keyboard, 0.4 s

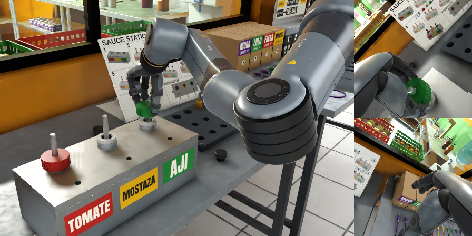R 348 77 1352, 0 100 -1, -49 1 87, 96, tips 17 -13 122, 29 106 123, 6 107 125, -18 107 121. L -65 356 827, -2 100 1, 53 2 -85, 49, tips 16 -12 124, 26 -77 125, 6 -77 125, -14 -43 56. Base. Camera 543, 1 43 90, 100 -3 0

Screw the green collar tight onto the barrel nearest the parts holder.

L> f26 x15
